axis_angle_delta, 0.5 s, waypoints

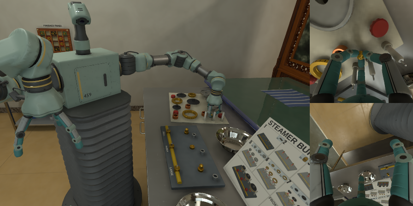R 367 -263 317, 0 0 -100, 0 100 0, 142, tips 0 -82 147, 71 41 147, -71 41 147. L 368 645 36, 0 0 -100, 84 54 0, 11, tips 0 12 146, 13 -8 146, -12 -7 145. Base. Camera 853 -349 641, -64 62 -45, 69 72 2

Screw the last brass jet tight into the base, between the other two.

right position: 0.0 0.0 0.0; rotation: 0.89 -0.46 -0.05 0.1
left position: 1.0 -3.6 10.6; rotation: 0.00 -0.02 1.00 9.1; gripper: 0.0; thumb: 0.0 -1.3 -0.7; index: -1.7 1.0 -1.1; middle: 1.7 0.9 -1.1
base: 0.0 0.0 0.0
